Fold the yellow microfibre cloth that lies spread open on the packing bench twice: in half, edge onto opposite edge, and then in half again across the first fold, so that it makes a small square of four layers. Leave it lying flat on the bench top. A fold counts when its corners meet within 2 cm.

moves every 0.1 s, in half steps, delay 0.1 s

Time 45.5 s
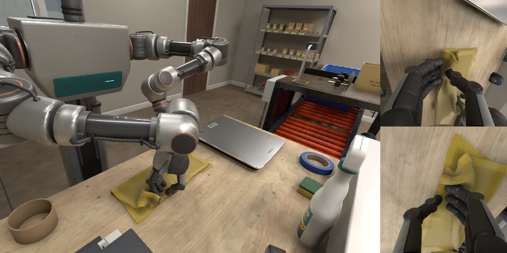C527 R490604353485599503404485523005t500488645i523511646m500511646r477511647e417542335 L494601403541585467567447447007t500512645i523491646m500487648r477490646e528523474

R496502501501500498500t500496500i500503500m500503500r500503500
R493502502499500496500t500489500i500509500m500509500r500509500
R491502501500500494500t500481500i500514500m500514500r500514500
R491502501500500494500t500474500i500518501m500518501r500519500
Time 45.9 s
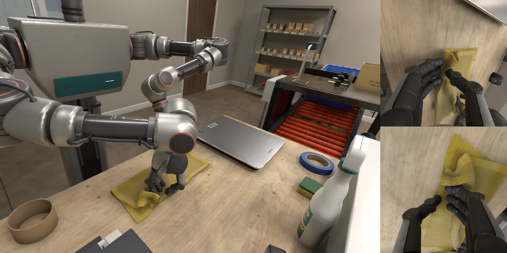C527 R489604353487599503404487523010t500486644i523513646m500513646r477513646e415542334 L494601403541585467567447447007t500512645i523491646m500487648r477490646e528523474

R493502502499500496500t500468499i500519501m500519501r500522500
R496502501499500497500t500468498i500518500m500517500r500521500
R496502501499500497500t500473497i500515499m500515499r500518499
R493500502499500497500t500494500i500507499m500508499r500513499
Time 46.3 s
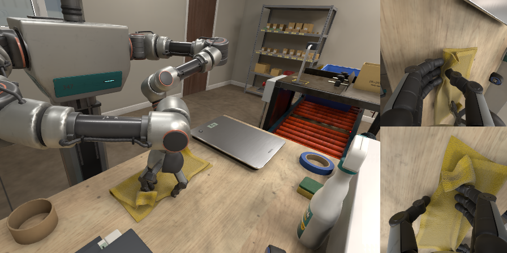C527 R488604353491600502403491523057t500458644i523533647m500533647r477534647e413543331 L494601403541585467567447447007t500512645i523491646m500487648r477490646e528523474

R491500501t500507502i500502500m500503500
R492500499499500497500t500512503m500499501
R494500500m500499500r500502500
R495500502501500498500m500499500r500500501
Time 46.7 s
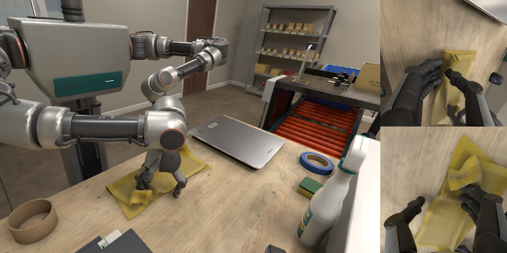C527 R486605353493600501403493523069t500454644i523540646m500540646r477545646e411543330 L494601403541585467567447447007t500512645i523491646m500487648r477490646e528523474

R495500502t500503500m500499500r500498501
R493500502501498498500r500497501
R491500501r500497501
R494500500498500499500r500497500
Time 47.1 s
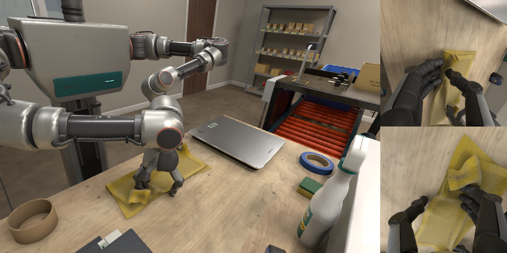C527 R485604354494600502403494523063t500459645i523539646m500539647r477543646e409543329 L494601403541585467567447447007t500512645i523491646m500487648r477490646e528523474

R494502500r500498500
R493502502501500498500
R493500502501500498500r500499500
R494500500m500501500
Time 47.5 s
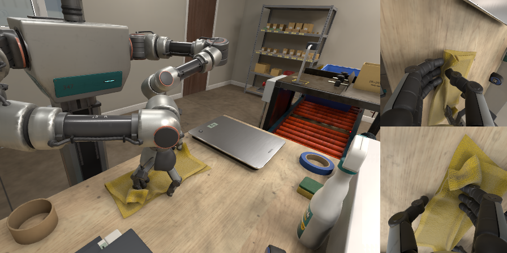C527 R483604354495600501403495523062t500459645i523539646m500538647r477540646e407543327 L494601403541585467567447447007t500512645i523491646m500487648r477490646e528523474

hold
hold
hold
R500482500r500500501
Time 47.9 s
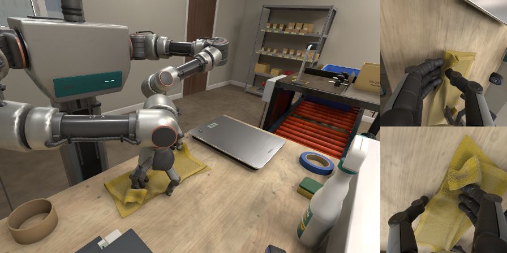C527 R483604354495600501403495523062t500459645i523539646m500538647r477539646e407543327 L494601403541585467567447447007t500512645i523491646m500487648r477490646e528523474

R500466500500502500500
R500468500498514499500
R501478503498528499500
R500482500500534500500r500500499
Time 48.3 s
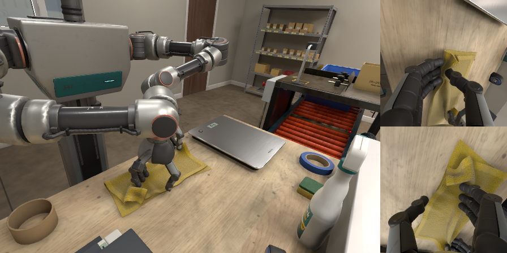C527 R483599354496600501405496531062t500459645i523539646m500539647r477539647e407541326 L494601403541585467567447447007t500512645i523491646m500487648r477490646e528523474

R500484500500534500500
R498486499498534499500
R498486499498534499500
R498486499501536498500
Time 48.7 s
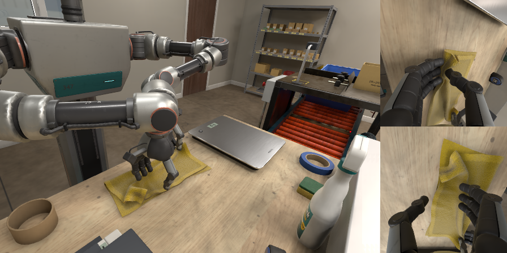C527 R483595354496600501416496554062t500459645i523539646m500539647r477539646e407539326 L494601403541585467567447447007t500512645i523491646m500487648r477490646e528523474

R499486497501536498500
R497488497498534499500
R494488498498534499500
R492488497500534500500
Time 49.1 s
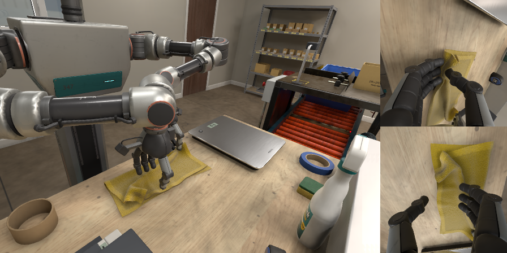C527 R482592354498600501434498575062t500459645i523539646m500539647r477539646e405538325 L494601403541585467567447447007t500512645i523491646m500487648r477490646e528523474

R491490495500536500500
R490494492500536500500
R487496494500534500500
R487498494498534499500
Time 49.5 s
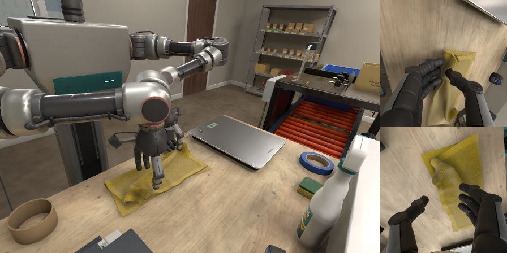C527 R480590353499600502457498590062t500459645i523539647m500539647r477539646e403538324 L494601403541585467567447447007t500512645i523491646m500487648r477490646e529523474

R488500492498534499500
R487500494500534500500
R487500494500536500500
R488502492500536500500
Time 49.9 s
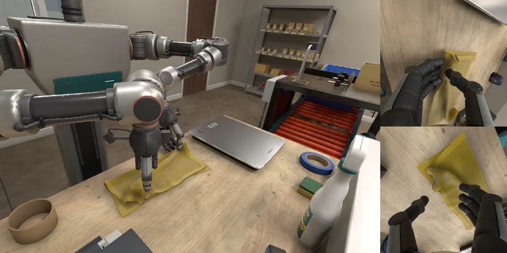C527 R477590351499600501482499598062t500459645i523539646m500539647r477539646e400538322 L494601403541585467567447447007t500512645i523491646m500487648r477490646e529523474

R491502490498534499500
R491502490498534499500
R491504490500534500500
R491504490500532500500
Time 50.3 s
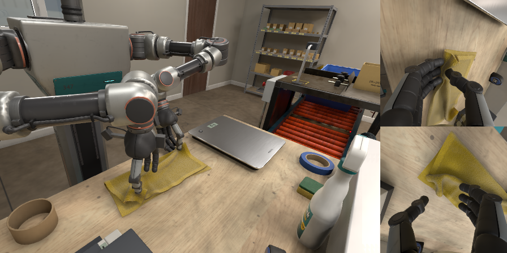C527 R475591349500600500509500600062t500459645i523539646m500539647r477539646e398539320 L494601403541585467567447447007t500512645i523491646m500487648r477490646e528523474

R492504493500528500500
R495502496500516500500
hold
hold
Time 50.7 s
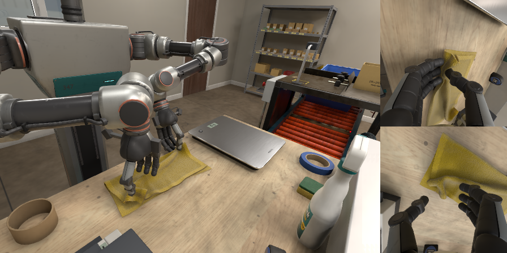C527 R473591348500600500525500597062t500459645i523539646m500539647r477539646e396540319 L494601403541585467567447447007t500512645i523491646m500487648r477490646e528523474

R501510496500506500500t500503500i500497500m500497500r500497500
R501520492500512500500t500505500i500495500m500495500r500495500
R500530487500516500500
R500536487500518500500t500505500i500495500m500495500r500495500
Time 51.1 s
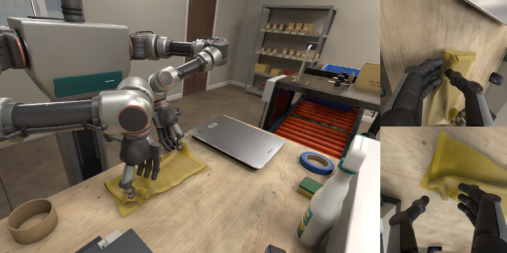C527 R474594347500600500531500595057t500462645i523537647m500536647r477536646e395541319 L494601403541585467567447447007t500512645i523491646m500487648r477490646e528523474

R499534491500516500500t500505500i500495500m500495500r500495500
R499530496500510500500t500505500i500495500m500495500r500495500
R501524498t500505500i500495500m500495500r500495500
R500516500t500505500i500495500m500495500r500495500
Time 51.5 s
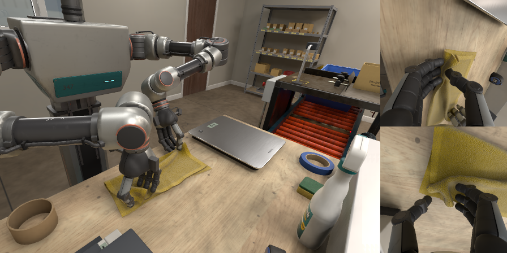C527 R473601345500600500540500591047t500467645i523531647m500531647r477531646e394545319 L494601403541585467567447447007t500512645i523491646m500487648r477490646e528523474

R500508500t500505500i500495500m500495500r500495500
Rt500505500i500495500m500495500r500495500
Rt500505500i500495500m500495500r500495500
Rt500505500i500495500m500495500r500495500
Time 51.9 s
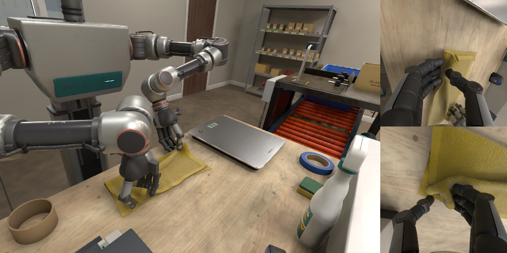C527 R474603345500600500540500591036t500472645i523526647m500525647r477525646e394546320 L494601403541585467567447447007t500512645i523491646m500487648r477490646e528523474

Rt500505500i500495500m500495500r500495500
Rt500505500i500495500m500495500r500496500
Rt500505500i500495500m500495500r500496500
Rt500505500i500495500m500495500r500496500
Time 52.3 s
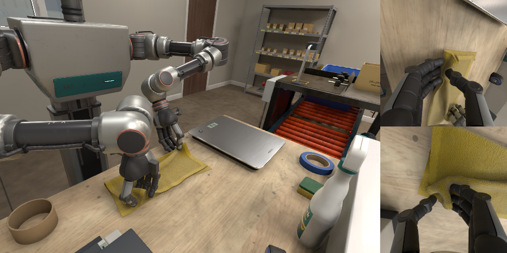C527 R474603345500600500540500592025t500477645i523521647m500520647r477520646e394546320 L494601403541585467567447447007t500512645i523491646m500487648r477490646e528523474

Rt500505500i500495500m500495500r500496500
Rt500505500i500494500m500495500r500496500
Rt500505500i500494500m500495500r500496500
Rt500505500i500494500m500495500r500496500
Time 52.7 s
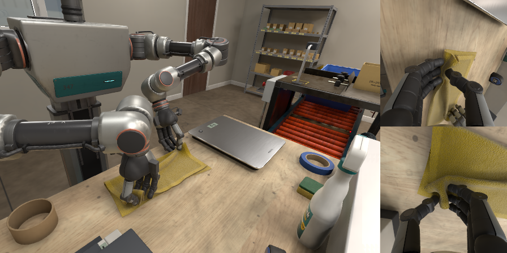C527 R474603345500600500540500592014t500482645i523516647m500514647r477516646e394546320 L494601403541585467567447447007t500512645i523491646m500487648r477490646e528523474

Rt500505500i500494499m500496500r500495500
Rt500502500i500498499m500499500r500498500
Rt500511495i500493497m500493497r500494498
Rt500521489i500487495m500488495r500490496
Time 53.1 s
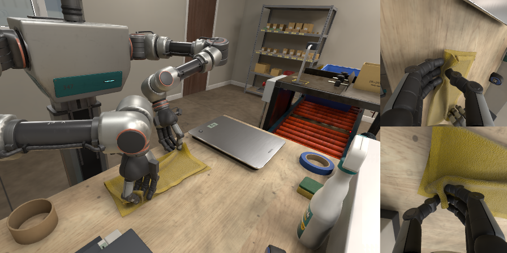C527 R474603345500600500540500591007t500486645i523512647m500511647r477512646e394546320 L494601403541585467567447447007t500512645i523491646m500487648r477490646e528523474

Rt500523487i500486494m500487494r500489495
Rt500519490i500491496m500488495r500493497
Rt500515492i500496498m500487495r500498499
Rt500512494i500498500m500487496r500501501
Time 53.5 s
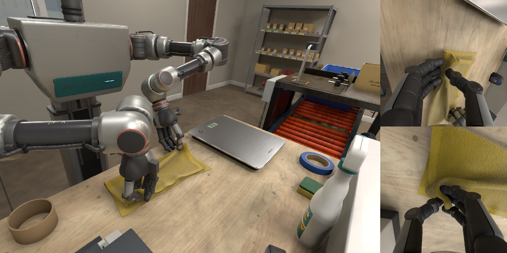C527 R474603345500600500540499591002t500493642i523504644m500513647r477502643e394546320 L494601403541585467567447447007t500512645i523491646m500487648r477490646e528523474

Rt500510495m500488496r500502501
Rt500509496i500499500m500489497r500503502
R494490504t500508497 L497494501
R490476509t500507497m500490497r500502501 L496486501
R486460516498502499500t500506498i500500501r500502501 L491474501e499476497
R479444524t500504498m500491497r500502501 L489464502501500503500
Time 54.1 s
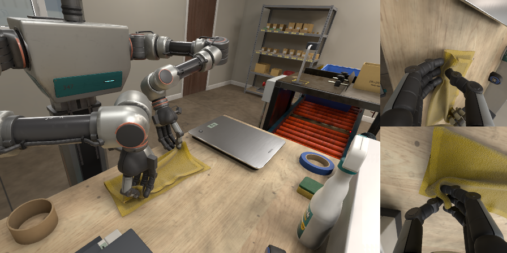C527 R472600346500600500541500591003t500492643i523504644m500513648r477504644e394545319 L493599403541585467567447447007t500512645i523491646m500487648r477490646e528522474

R471430528496504494500t500503499i500501501m500492498r500503501 L484458503506502506500
R468424531493508489500t500501499i500501500m500493498r500503501 L482452504511502512500
R467420533493510489500t500501500 L482450504512502515500
R467420535493510489500t500501500i500501500m500494498r500502501 L482450504512502515500
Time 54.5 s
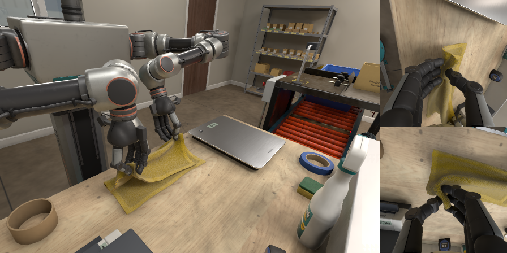C527 R466584353506600496545501589004t500491644i523506646m500512648r477507645e390538316 L490589404535589471569455444007t500512645i523491646m500487648r477490646e528516475

R465422534493510489500t500500501i500501501 L480452508513500513500
R465422533493510489500i500501501 L480452508513500513500
R464420532493510489500m500495498e492446497 L478454507512502515500e499490504
R464420532493510489500e490426499 L478454509512502515500e496476505
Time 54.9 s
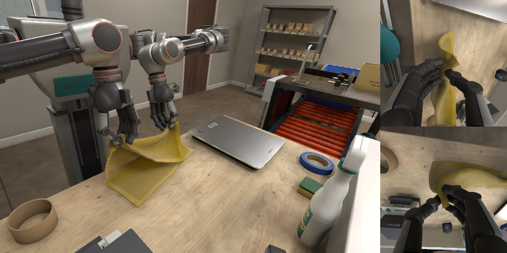C527 R458566360515598489552502586004t500490645i523507646m500512648r477508646e388529315 L485579406526595480573467440006t500511645i523491646m500487648r477491646e528511476

R463422534493510489500e483410500 L479454512512502515500
R461422533493510489500e485416506 L476454513510502514500
R462422531493510489500m500495499e482412511 L475456512510502514500
R464424530493508489500t500501500e485420514 L477458511513502513500
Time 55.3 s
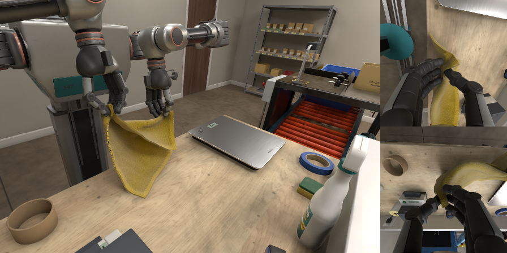C527 R450549367523596482558501581005t500489645i523507647m500511648r477508646e385512315 L479569409515598487575480436006t500511645i523491646m500487648r477491646e527507477

R468436525494506492500e476414519 L480466510511500512500
R476452519496506494500e448372535 L485474507507500509500
R480460516498506495500e427354551 L487478508506502506500
R478458516498506495500t500502499e428374555 L486478510506502506500
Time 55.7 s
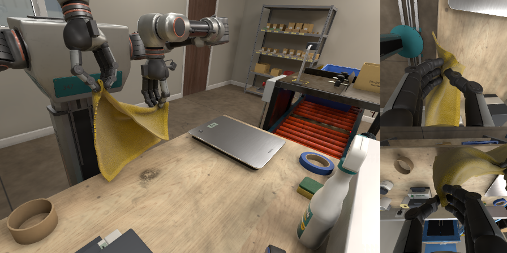C527 R444536372528593476562501578005t500489646i523507647m500511648r477508646e378489320 L475561411507600494575491435006t500511645i523491646m500487648r477491646e526504477

R475454517498506493500e434400557 L484476509507500509500
R478458516498506493500e444424551 L485478506506500508500
R483466511498504495500e459450539 L490482505504500506500
R489478507e474470525 L494490504503500503500
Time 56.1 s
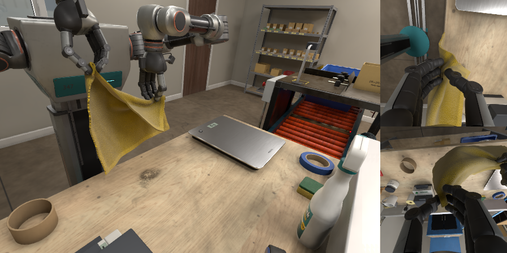C527 R439527376531591473566500575005t500489645i523507647m500511648r477508646e363466332 L472556413501600499575498434006t500511645i523491646m500487648r477491646e526503476

L497496501
L500500500502500501500
hold
hold
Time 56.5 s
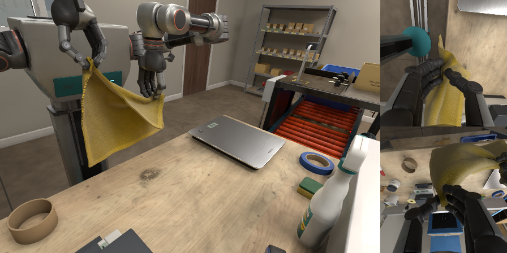C527 R438525376532591472566500575005t500489645i523507647m500511648r477508646e360462336 L471556414500600500575500434006t500511645i523491646m500487648r477491646e525502476

hold
hold
hold
hold
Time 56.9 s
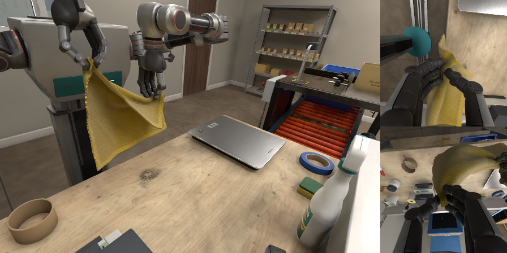C527 R438525376532591472566500575005t500489645i523507647m500511648r477508646e360462335 L471556414500600500575500434006t500511645i523491646m500487648r477491646e525503476

hold
hold
hold
hold
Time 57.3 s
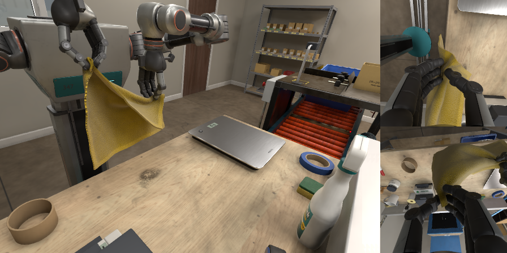C527 R438525376532591472566500575005t500489645i523507647m500511648r477508646e360462335 L471556414500600500575500434006t500511645i523491646m500487648r477491646e525503476

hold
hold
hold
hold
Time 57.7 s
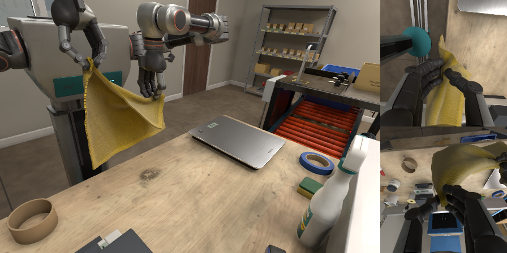C527 R438525376532591472566500575005t500489645i523507647m500511648r477508646e360462335 L471556414500600500575500434006t500511645i523491646m500487648r477491646e525503476

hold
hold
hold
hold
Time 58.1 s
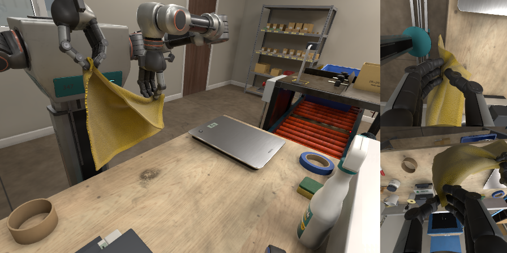C527 R438525376532591472566500575005t500489645i523507647m500511648r477508646e360462335 L471556414500600500575500434006t500511645i523491646m500487648r477491646e525503476

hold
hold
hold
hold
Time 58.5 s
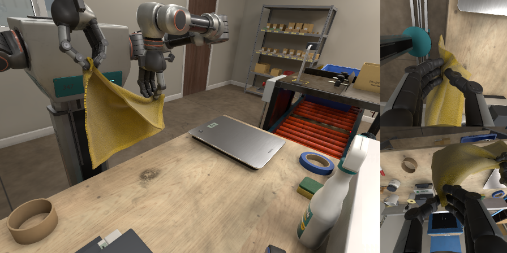C527 R438525376532591472566500575005t500489645i523507647m500511648r477508646e360462335 L471556414500600500575500434006t500511645i523491646m500487648r477491646e525503476

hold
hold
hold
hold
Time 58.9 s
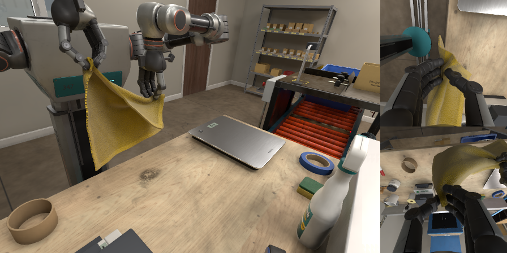C527 R438525376532591472566500575005t500489645i523507647m500511648r477508646e360462335 L471556414500600500575500434006t500511645i523491646m500487648r477491646e525503476

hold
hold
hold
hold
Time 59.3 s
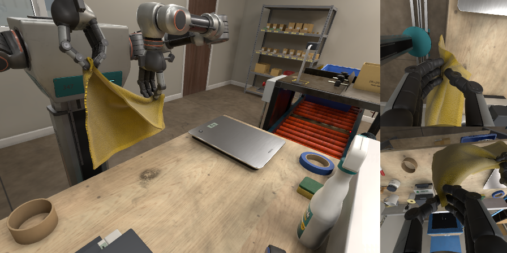C527 R438525376532591472566500575005t500489645i523507647m500511648r477508646e360462335 L471556414500600500575500434006t500511645i523491646m500487648r477491646e525503476

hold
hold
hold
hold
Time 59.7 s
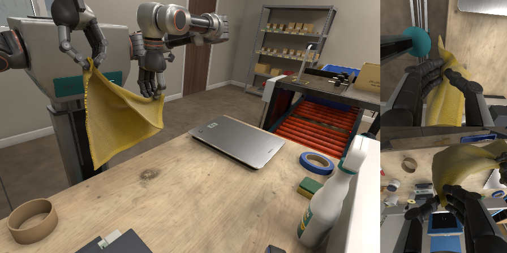C527 R438525376532591472566500575005t500489645i523507647m500511648r477508646e360462335 L471556414500600500575500434006t500511645i523491646m500487648r477491646e525503476

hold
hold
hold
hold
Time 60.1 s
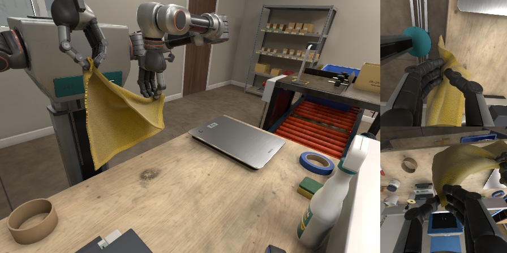C527 R438525376532591472566500575005t500489645i523507647m500511648r477508646e360462335 L471556414500600500575500434006t500511645i523491646m500487648r477491646e525503476

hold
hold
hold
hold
R511504491 L506500494
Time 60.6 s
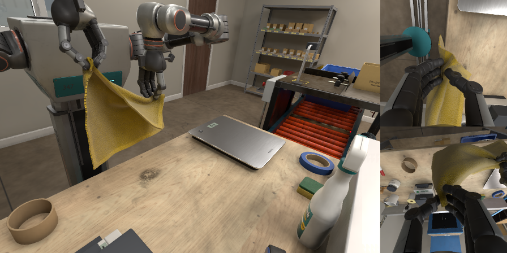C527 R438525376532591472566500575005t500489645i523507647m500511648r477508646e360462335 L471556414500600500575500434006t500511645i523491646m500487648r477491646e525503476

R524510481 L515502488
R534518469 L524504481
R542524464 L527506476
R548532459 L531506471
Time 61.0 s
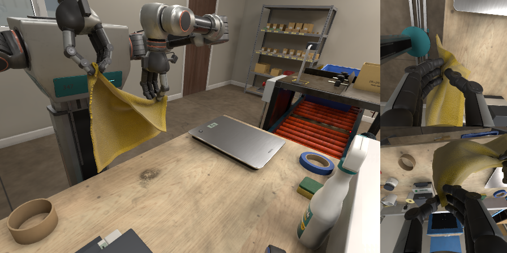C527 R444528371531591472566500575005t500489645i523507647m500510648r477508646e362464334 L475556410500600500575500434006t500511645i523491646m500487648r477491646e526503476

R550536458 L533504471
R549540458 L533504471498500499500
R549542458500500500500 L534506469497500497500
R548544459502500501500e531524490 L534506469495500496500
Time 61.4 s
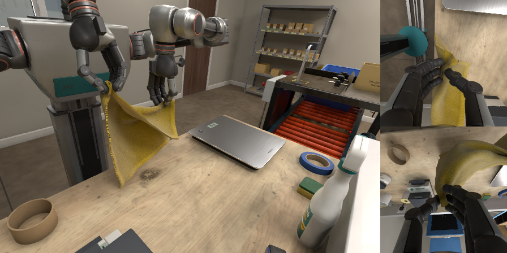C527 R455536362531591473566500575005t500489645i523507647m500510648r477508646e369470330 L482557404500600500575500434006t500511645i523491646m500487648r477491646e526505475

R546548459501500503500 L533504471493500495500
R543550462503500503500 L533504471491500495500
R544550464 L533506471493500495500
R542552464501500503500 L533506471493500495500
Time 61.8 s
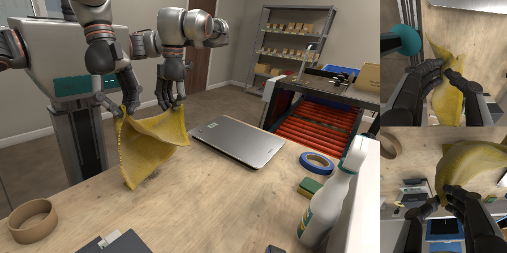C527 R465547353529592475566500575005t500489645i523507647m500510648r477508646e377476327 L490558397503600495575494434006t500511645i523491646m500487648r477491646e526506474

R542552464503500503500 L534506469493500495500
R542552464504500501500 L534504469493500495500
R540556465503500503500 L531504471493500495500
R540556465 L531504471491498495500
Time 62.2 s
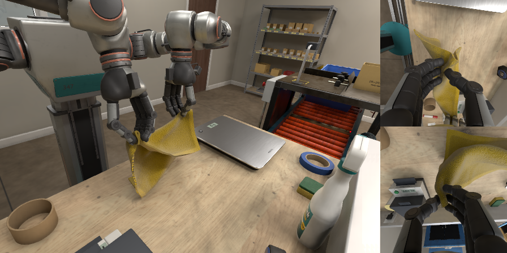C527 R474559345526594477566500575005t500489645i523507647m500510648r477508646e384484325 L497560390506599491575489435006t500511645i523491646m500487648r477491646e526508472

R541554466501500503500 L533506471491498497500
R541554466503500503500 L533506471493500495500
R541556466504500501500e534538501 L533506471493500495500
R540554465504500501500 L532508469493500495500
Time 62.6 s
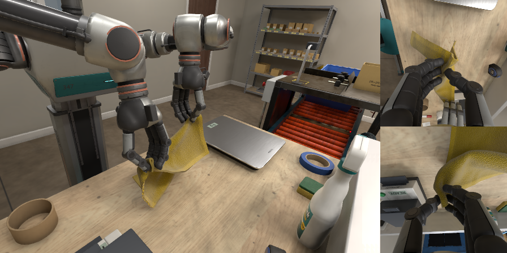C527 R483571337523595479566500575005t500489645i523507647m500510648r477508646e392494324 L505561384509599485575484436006t500511645i523491646m500487648r477491646e526509471

R541552466 L531508471493500495500
R542552464501500503500 L529510470493500495500
R542554464503500503500 L529514470493500495500
R544552464503500503500 L527520471493500495500
